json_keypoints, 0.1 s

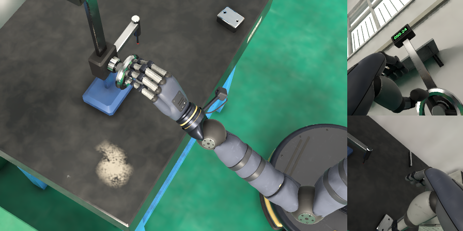R 603 32 1143, 0 0 -100, 100 0 0, 96, tips 15 -12 123, 21 106 124, 4 106 125, -13 107 122, -28 104 102. L 650 351 1096, 99 -2 -15, -15 0 -99, 50, tips 16 -16 124, 21 -80 125, 4 -81 125, -12 -81 122, -28 -83 109. Camera 333 769 2018, 19 -36 -91, -86 -50 2
{"right": {"points": [603.3, 32.1, 1262.6, 545.2, 32.1, 1142.6, 661.2, 32.0, 1142.6], "thumb": [14.9, -12.0, 123.1], "index": [21.1, 105.6, 124.2], "middle": [3.9, 106.3, 125.3], "ring": [-12.6, 106.7, 121.6], "little": [-28.2, 104.3, 102.2]}, "left": {"points": [531.4, 353.1, 1113.7, 644.9, 351.0, 1061.5, 655.2, 350.7, 1130.4], "thumb": [15.6, -15.8, 124.2], "index": [21.0, -80.3, 125.3], "middle": [4.1, -80.7, 124.8], "ring": [-12.4, -81.2, 121.6], "little": [-27.6, -83.1, 109.1]}}

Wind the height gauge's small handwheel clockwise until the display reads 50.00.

{"right": {"points": [603.2, 32.1, 1262.6, 545.2, 32.1, 1142.6, 661.2, 32.0, 1142.6]}, "left": {"points": [531.3, 352.8, 1113.6, 644.9, 350.7, 1061.5, 655.1, 350.5, 1130.1], "thumb": [16.9, -16.6, 124.2], "index": [20.9, -80.1, 125.1], "ring": [-12.5, -81.1, 121.6], "little": [-27.7, -83.1, 108.7]}}
